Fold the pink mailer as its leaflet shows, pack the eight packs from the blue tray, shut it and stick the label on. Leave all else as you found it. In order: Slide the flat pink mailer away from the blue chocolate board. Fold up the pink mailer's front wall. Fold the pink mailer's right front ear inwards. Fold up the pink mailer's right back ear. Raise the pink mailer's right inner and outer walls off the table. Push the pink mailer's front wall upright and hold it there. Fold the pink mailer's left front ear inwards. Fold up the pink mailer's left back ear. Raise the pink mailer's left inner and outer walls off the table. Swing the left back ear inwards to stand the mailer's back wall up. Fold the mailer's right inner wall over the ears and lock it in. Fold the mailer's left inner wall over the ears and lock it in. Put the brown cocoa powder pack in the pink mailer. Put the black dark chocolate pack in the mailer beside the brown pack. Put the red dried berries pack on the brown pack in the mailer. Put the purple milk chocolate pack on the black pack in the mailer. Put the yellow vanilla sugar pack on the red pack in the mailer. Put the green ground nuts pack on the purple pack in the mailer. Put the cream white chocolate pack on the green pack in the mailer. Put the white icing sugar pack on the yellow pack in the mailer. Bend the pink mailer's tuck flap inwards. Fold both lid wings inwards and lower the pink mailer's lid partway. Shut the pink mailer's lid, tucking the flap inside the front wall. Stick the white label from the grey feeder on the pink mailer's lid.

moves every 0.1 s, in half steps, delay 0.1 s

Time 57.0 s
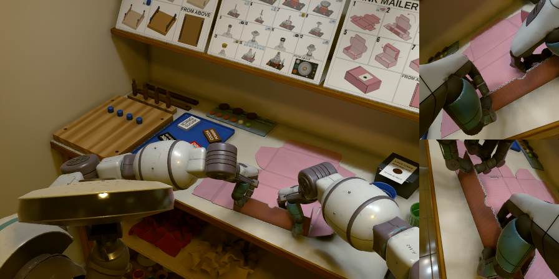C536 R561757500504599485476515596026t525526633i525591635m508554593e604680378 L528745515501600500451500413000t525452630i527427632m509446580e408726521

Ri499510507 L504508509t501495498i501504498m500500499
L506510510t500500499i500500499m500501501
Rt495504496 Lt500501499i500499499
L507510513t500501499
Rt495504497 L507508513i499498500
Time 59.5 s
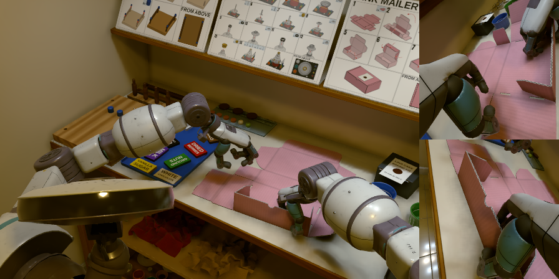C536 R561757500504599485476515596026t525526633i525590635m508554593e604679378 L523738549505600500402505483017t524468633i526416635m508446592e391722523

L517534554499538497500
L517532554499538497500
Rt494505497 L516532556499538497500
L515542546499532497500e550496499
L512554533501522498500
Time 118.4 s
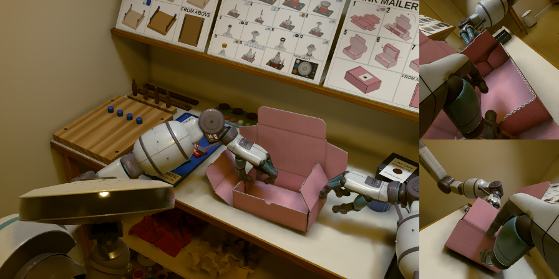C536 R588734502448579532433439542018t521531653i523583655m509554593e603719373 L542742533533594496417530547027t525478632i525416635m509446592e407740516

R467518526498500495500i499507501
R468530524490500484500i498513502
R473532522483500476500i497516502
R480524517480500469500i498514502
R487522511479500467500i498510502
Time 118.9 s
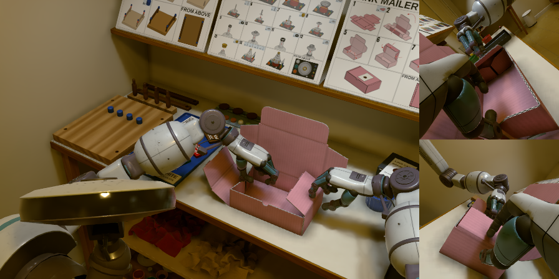C536 R581736506456586527427448545017t521531653i523583654m509554593e603716376 L543742533532595496417530547025t525477632i525416635m509446592e408740516

R492522512479500467500e502452521
R495522511479502467500i500501500e502450519
R495518511479502467500i500497500
R495520509479500467500i500496500
R495522509479500467500i500496500
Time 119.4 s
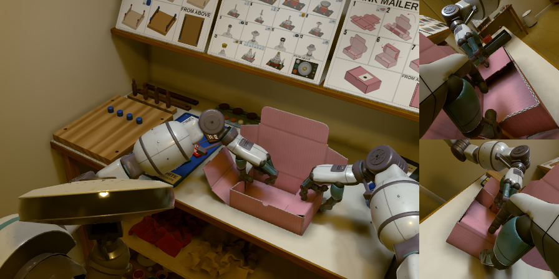C536 R579740507483598510417481552022t521531653i522592655m509554593e603704382 L543742533533594496417531547025t525476632i525416635m509446592e408740516

R495522509479500467500i500495499
R495522509479500467500i500495499e490458537
R496520507482500470500i500495499
Ri500495500
R505508503496500494500
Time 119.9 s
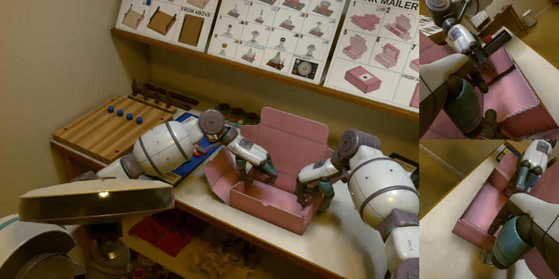C536 R578743507512599492416514552020t521531653i522588655m509554593e601694391 L542742533533594496417531547025t525476632i525416635m509446592e408740516

R506506501i500496500
hold
hold
hold
hold
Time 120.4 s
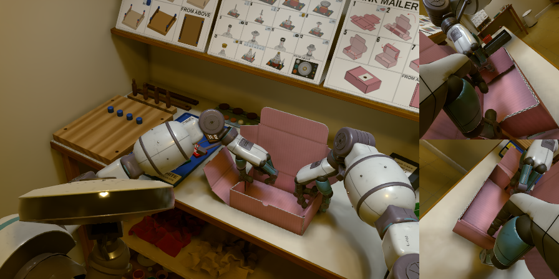C536 R578744507515598491416517552019t521531653i522586655m509554593e600694392 L542742533533594496417531547025t525476632i525416635m509446592e407740516

hold
Ri500495499
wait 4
Ri501495499
hold
hold
hold
R504506500t500503500i500498500 L502534505
R505506498t500505500i500499500 L499534506
R505508498499502502500i500499500 L499536506
R505508498500502504500t500504500 L499538506
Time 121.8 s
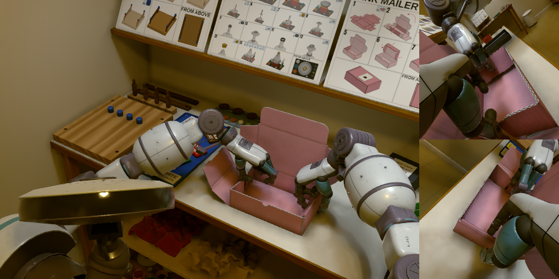C536 R578744507515598491416517552017t521533653i522587655m509554593e600694391 L542742533533594496417531547024t525476632i525416635m508446592e407740516

R506508496505500512500t500504500 L498538508
R509508496513500523500t500504500 L498540508
R513508497517500529500t500504500
R513508497517500529500t500504500 L503540504
R511508501517500529500t500504500
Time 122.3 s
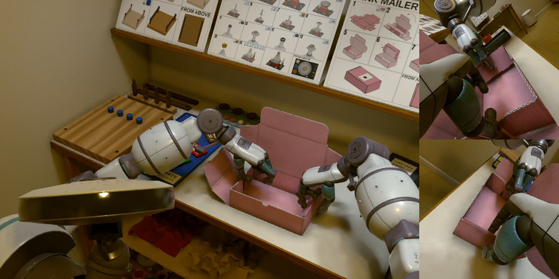C536 R579744506501600499416502554011t521539653i522588655m509554593e602699386 L541742534532595496417530547023t525474631i525416635m509446592e407740517

R509506500517500529500t500504500e505536469
R512506499518500530500t500504500e504534471
R512506499518500527500t500503500
R509508500511500517500t500503500
Rt500503500
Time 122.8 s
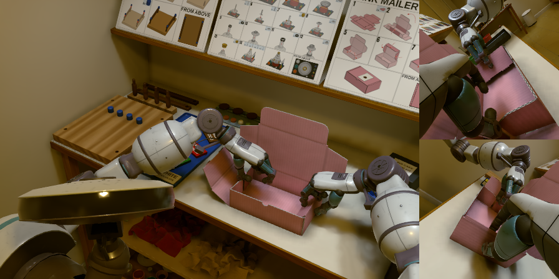C536 R579745506475596516419471551005t522546653i522589655m509554593e603709378 L541742534532595496417530547023t525474631i525416635m508446592e406739517

R504502505t500503500
R504502505499500502500t499503500
Rt499500500
Rt501508497i502487498m500500499
Rt502517493i503477494m500499496
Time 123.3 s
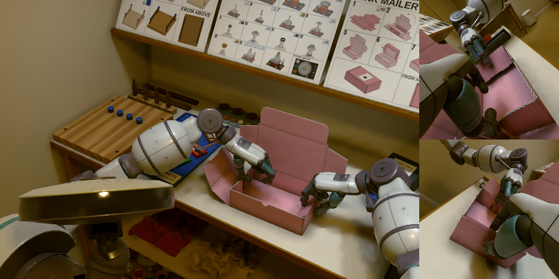C536 R579745506474595516420469551003t521548654i522589655m509554593e603710378 L541742534532595496417530547023t525474631i525416635m509446592e407739517

Rt503524490i505471491
Ri504474492m500500496
Rm500500496
Rm500500496
Rm500500496
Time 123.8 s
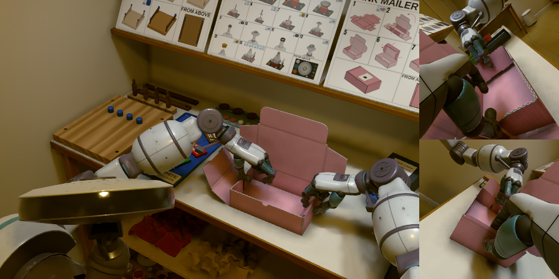C536 R579745506474595516420469551000t522552652i523585655m509554586e603710378 L541742534532595496417530547023t525474631i525416635m509446592e406739517

Rm500500496
hold
Rm500500497
hold
Rm500501498
hold
Rm500502498
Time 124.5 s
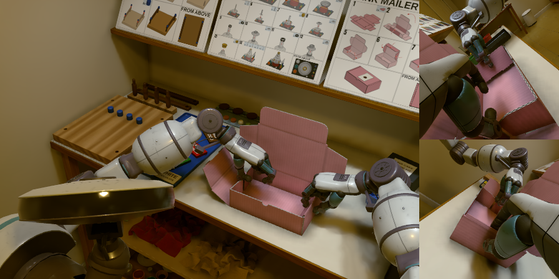C536 R579745506474595516420469551000t522552652i523585655m509555580e603710378 L541742534532595496417530547023t525474631i525416635m509446592e406739517

R503504504501500503500t502515494i503480494
R500508504503500504500t502511496i503484496
R497510505503500504500t501508497i502487497
R495512509502500505500t501506498i501489498
R494518508499500502500t501505498i501491498
R494528508497500496500i501493498
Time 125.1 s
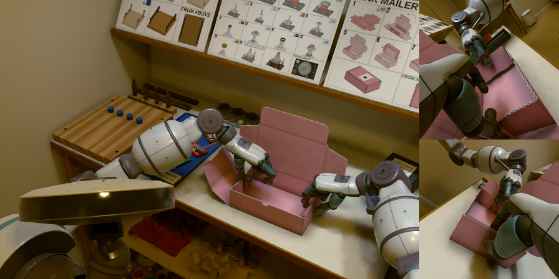C536 R579745506472594518421467551000t522550652i523584655m509556578e603712377 L541742534532595496417530547023t525474631i525416635m509446592e407739517

R493534510495498493500t502504499
R493538510495498493500i501494499
R495538509493500492500
R495542509493500492500t500506499
R495546509492500494500m500499502
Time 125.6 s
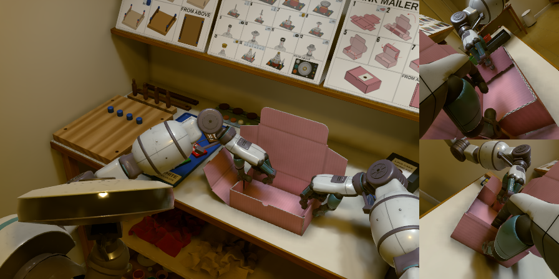C536 R579747506477596516419472551002t522548653i523585654m509557577e603711378 L541742534532595496417530548023t525474631i525416635m509446592e407739516

R495552509490500493500
R495554509t500506498m500499504
R496554507493498496500
hold
hold
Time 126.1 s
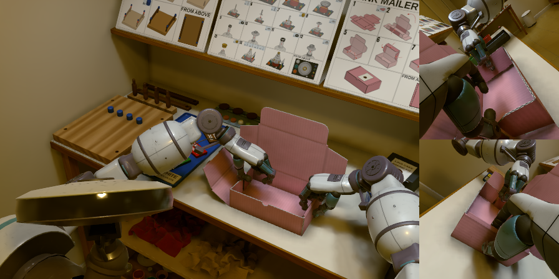C536 R578747506483597514418478552001t522547653i523582654m509556575e603709379 L541742534533594496418530548023t524475631i525416635m509446592e407740516

Ri500497500
hold
hold
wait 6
R493540510485500490500t500508498i501495499m500499506e497488519
R492526512478500477500t501516495i502487496e497462532
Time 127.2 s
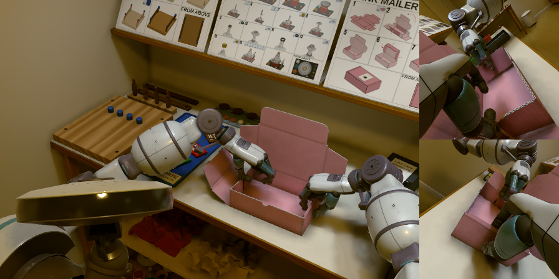C536 R578747506483598514417478552001t522547653i523582655m509556575e603709379 L541742534533594496418530548024t524475631i525416635m509446592e407740516

R491514513476500472500t503524491i504479493e494454538
R491504513480500474500t503525490i504479493m500500503e492458537
R495502509492498494500m500500501
R502502505508498515500t502526489i502482494
R505506503516500526500m500500499
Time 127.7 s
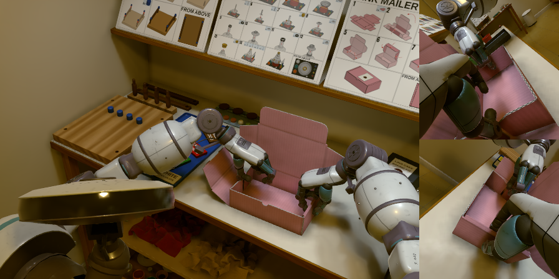C536 R578747507499600501415499553000t523548653i524577653m509555580e602700386 L541742534532595496417530547024t525475631i525416635m509446592e406740517

R505508503517500529500
R505506503516500531500
R504508505517500529500e500538478
R503516504
R502524505
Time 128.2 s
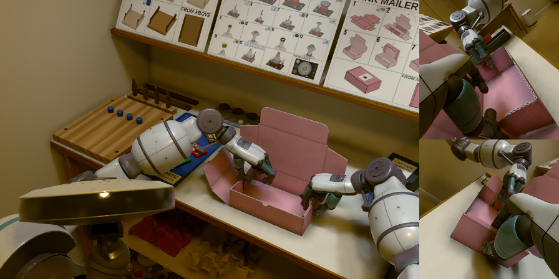C536 R579747506476596516419471551000t522548653i524578654m509556579e603710379 L541742534532595497417530547024t525475631i525416635m509446592e406739517

R499524506
hold
hold
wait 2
R498528508496500500500t501523491i502485495m500499499
R498534508495500497500t501517494i502491497
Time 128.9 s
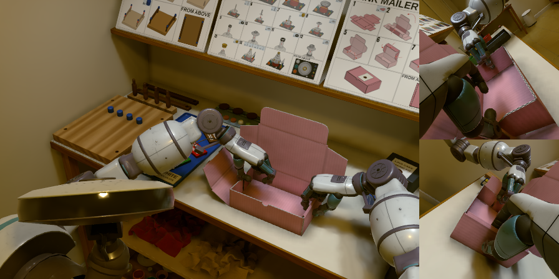C536 R579747506476596516419471551000t522548653i524578654m509557579e603711378 L541742534532595496417530548024t525475631i525416635m508446592e406740517

R498538508496500495500t501513496i501494498
R498544508493500496500t500510497i500496499
R498548508493500496500t500508498i500498500
R498552508493500496500t499507498i500499500
Rt499506498i500499500m500498502
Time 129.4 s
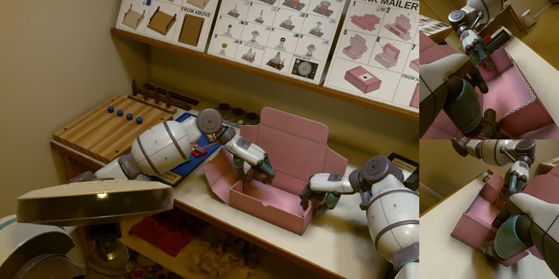C536 R579747506481597514418477552000t523548653i523579654m509557577e603709380 L541742534532594496418530548024t524475631i525416635m508446592e407740516

R499552506i500500499m500498503
R499552506495500502500t499505499i500501500m500498505
hold
Rm500498506
Rt499505499m500498507
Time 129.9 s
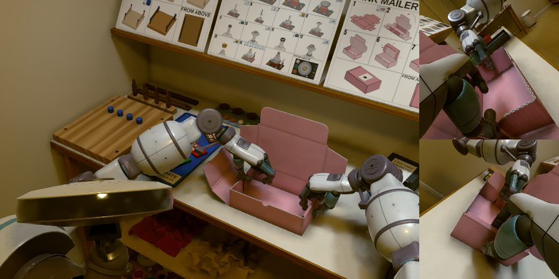C536 R578747507483598513417478552002t522547654i523581654m509557576e603709380 L541742534533594496418530548024t524475631i525416635m509446592e407740516

R496546507489500495500t500511497i501494499m500498508
R494534508482500482500t501519493i502485496m500499506
R490520511477500475500t502525489i503479493m500500504e495460531
R488506514476500472500t502524490m500500502e492450541
R492500512t503524490i503485494m499501501e494468529
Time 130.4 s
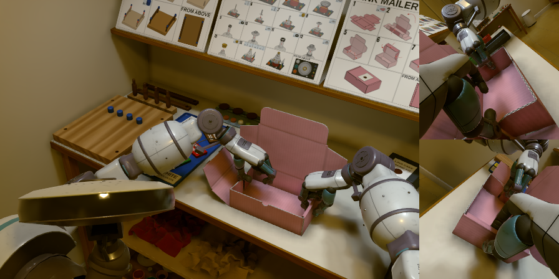C536 R579747506497600503416495554000t522550653i524574652m509555579e603704383 L541742534532595496417530548024t525475631i525416635m509446592e407740516

R496500507501498507500t502525490i502486495e500502500
R503504504511498522500
R504508502515500528500m500500499
R504508502517500529500
R504508505518500530500
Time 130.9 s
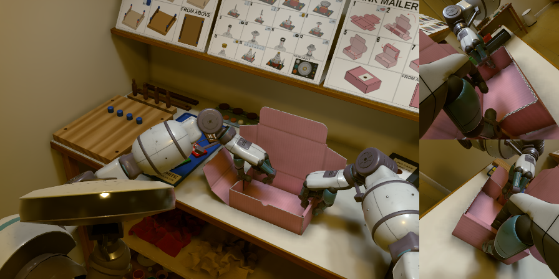C536 R578747506489599507416487553000t522549653i524573652m508557579e603704382 L541742534532595497417530547024t525475631i525416635m509446592e406740517

R503512504514500525500
R502520505505500512500
R499522506
R498522508
hold
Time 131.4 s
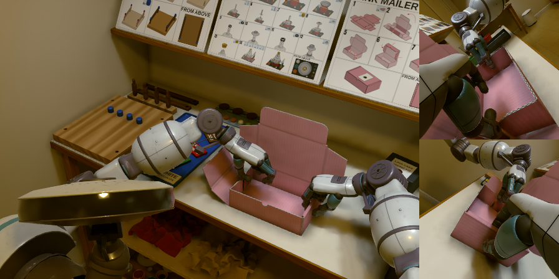C536 R579747506476596516419471551000t522550653i524574653m509557579e603711378 L541742534532595497417530547024t525475631i525416635m509446592e406740517

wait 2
R498526508496500500500
R498532508495500497500t502521492i502489496
R495536509493500496500t501517494i501492498e498496508
R495540509493500496500t501515495i501494498
R495546509491500495500t501513496i501495499
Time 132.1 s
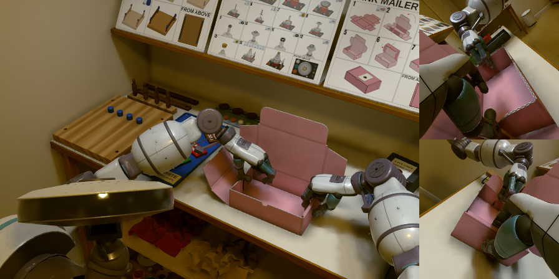C536 R579747506479597515418474551000t522550653i524574653m509557578e603710379 L541742534532595496417530548024t524475631i525416635m509446592e406740516

R496550507491500495500t500512496i500496499
Rt500511496i500497499
R498550508t500510497i500498499
hold
hold
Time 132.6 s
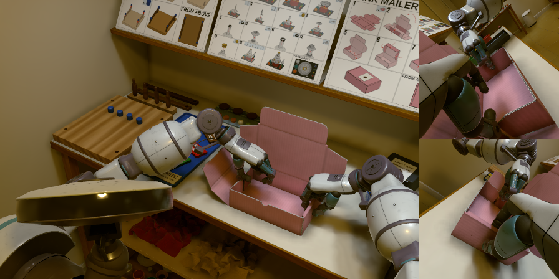C536 R579747506482598513417478552000t522549653i524575653m509557577e603708380 L541742534533594496418530548024t524475631i525416635m509446592e407740516

Rt500509497
Ri500498500
R496550507496500500500t500507498i500501500
R496550507494500499500t500506498i500502500
R495550509490500497500t500505499m500499503
R495548509491500495500t499504499i499502501m500498504
R495548509491498495500m500498505
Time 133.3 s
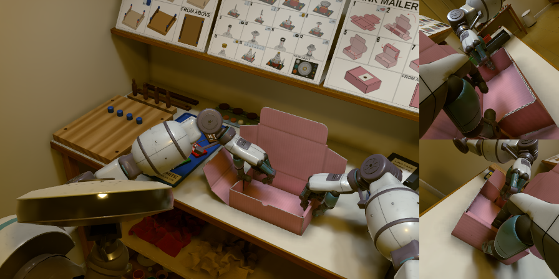C536 R579747506484598512417480552000t522549653i524578653m509557576e603708380 L541742534533594496418530548024t524475631i525416635m508446592e407740516

R496548507491498495500i500501501m500498507
R496548507491500495500t500504499i500501500
Rm500499508
Rm500500508
Rt499503499i500501500m500500509
hold
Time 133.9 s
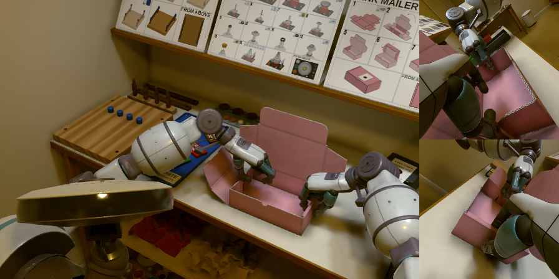C536 R579747506488599511417484553000t522549653i523580654m509554577e603706381 L541742534533594496418530548024t524475631i525416635m509446592e406740516

hold
hold
hold
hold
Rm499501509
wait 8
R495546509t500504499i500499500 L505514507
R493542510t500507498i500496499m500501506 L505488507e495498502
R493538510m500502504 L503452511
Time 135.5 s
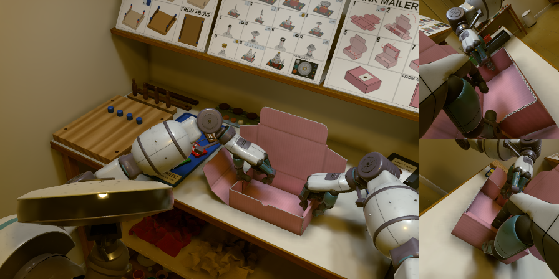C536 R579747506488599511417484553000t522548653i523580654m509553578e603707380 L541741534533594495418531548027t525478632i525416635m509446592e407740516

R494534508m500502502 L496422516t500499500
R495530506m500501501 L494412517t496492500
R495528506 L494420515t496490500
R495526506m500500501 L498452513t498491500
L501486507t499494499
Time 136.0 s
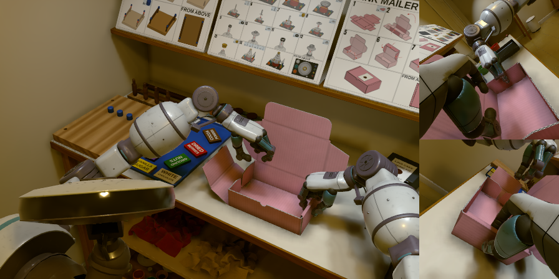C536 R578747507488599510417485553000t522548653i524577653m509556577e603706381 L539720536536593494418534547020t524472633i525416635m509446592e408731520

Lt500497500
Lt500499501
hold
hold
R493520505490500493500t501514495i501493498m500499503
R490512506484502483500t502522491i503485495
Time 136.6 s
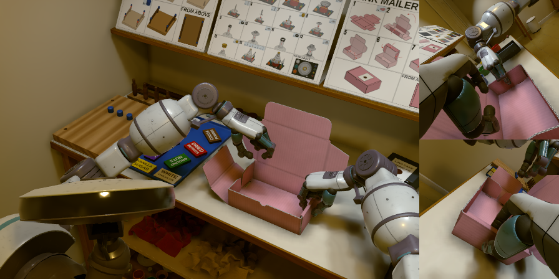C536 R578747507488599509416485553000t522548653i524577653m509556577e603706381 L539720537536593494418534547016t524468633i525416635m509446592e409730520

R487506507481502479500t502525490i503482494e494462529
R490502506485502481500m500500502
R495502502496500498500
R502502496509500518500i503483494
R509504496516500526500
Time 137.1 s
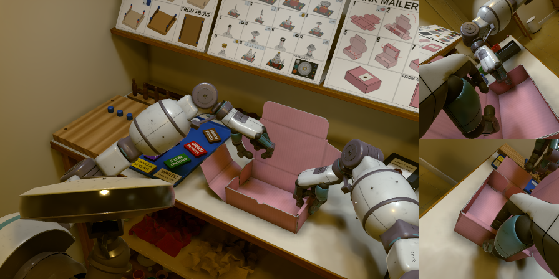C536 R576747508501600500416501554000t522551653i524575653m509555578e602700386 L539720537536593494418534546016t524468633i525416635m509446592e408730520

R509504496519500528500t502524490
R506506496518500530500
R506508496515500528500e501538476
R503514499510500516500
R503520499503500504500
